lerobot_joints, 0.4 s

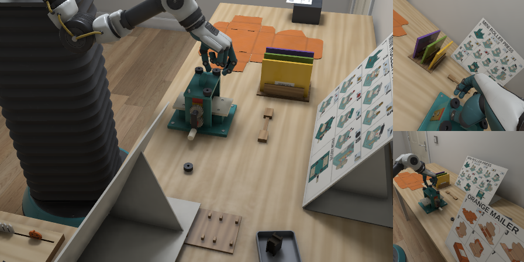R joints 25 8 93 -1 -81 12, 558 -302 138, 0 -1 -100, 97 -23 0, 30, tips 15 24 124, 24 69 125, 6 70 125, -10 40 64, -21 39 58. Torso joints 428. Base. Camera 522 -1340 720, -2 79 -61, 100 1 -1
{"j1.pos": 24.6, "j2.pos": 7.6, "j3.pos": 92.9, "j4.pos": -1.3, "j5.pos": -81.3, "j6.pos": 12.1, "grip.pos": 32, "thumb_x.pos": 15.0, "thumb_y.pos": 24.0, "thumb_z.pos": 124.2, "index_x.pos": 23.7, "index_y.pos": 69.1, "index_z.pos": 125.1, "middle_x.pos": 6.2, "middle_y.pos": 69.7, "middle_z.pos": 124.9, "ring_x.pos": -9.9, "ring_y.pos": 40.3, "ring_z.pos": 64.5, "little_x.pos": -21.4, "little_y.pos": 39.0, "little_z.pos": 57.9, "t1.pos": 427.6, "forward.pos": 0.0, "left.pos": 0.0, "turn_left.pos": 0.0}

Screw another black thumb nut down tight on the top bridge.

{"j1.pos": 30.0, "j2.pos": 20.7, "j3.pos": 86.2, "j4.pos": 41.8, "j5.pos": -86.3, "j6.pos": -34.3, "grip.pos": 24, "thumb_x.pos": 15.0, "thumb_y.pos": 28.0, "thumb_z.pos": 124.2, "index_x.pos": 23.7, "index_y.pos": 65.1, "index_z.pos": 125.1, "middle_x.pos": 6.2, "middle_y.pos": 65.7, "middle_z.pos": 124.9, "ring_x.pos": -10.1, "ring_y.pos": 40.2, "ring_z.pos": 65.3, "little_x.pos": -20.7, "little_y.pos": 39.0, "little_z.pos": 59.0, "t1.pos": 427.6, "forward.pos": 0.1, "left.pos": 0.0, "turn_left.pos": 0.0}
